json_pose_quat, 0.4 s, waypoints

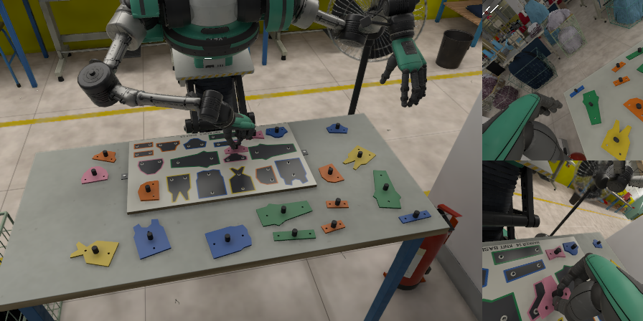R 403 14 54, 1 1 -100, -59 81 0, 2, tips 15 34 124, 16 58 125, 6 45 63, -10 43 56, -22 41 51. L 466 447 227, -1 -1 -100, -100 -8 1, 96, tips 15 12 123, 21 -106 124, 4 -106 125, -12 -107 122, -28 -104 102. Base. Camera 1261 -135 783, -72 14 -68, 19 98 0
{"right": {"position": [0.403, 0.014, 0.054], "rotation": [0.004, -0.310, 0.951, 0.003], "gripper": 0.002, "thumb": [0.015, 0.034, 0.124], "index": [0.016, 0.058, 0.125], "middle": [0.006, 0.045, 0.063], "ring": [-0.010, 0.043, 0.056], "little": [-0.022, 0.041, 0.051]}, "left": {"position": [0.466, 0.447, 0.227], "rotation": [0.005, 0.735, -0.678, 0.001], "gripper": 0.096, "thumb": [0.015, 0.012, 0.123], "index": [0.021, -0.106, 0.124], "middle": [0.004, -0.106, 0.125], "ring": [-0.012, -0.107, 0.122], "little": [-0.028, -0.104, 0.102]}, "base": [0.000, 0.000, 0.000]}

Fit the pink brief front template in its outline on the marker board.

{"right": {"position": [0.405, 0.009, 0.036], "rotation": [0.001, -0.320, 0.948, 0.001], "gripper": 0.000, "thumb": [0.016, 0.043, 0.121], "index": [0.017, 0.049, 0.122], "ring": [-0.010, 0.044, 0.055], "little": [-0.021, 0.041, 0.051]}, "left": {"position": [0.466, 0.448, 0.227]}}
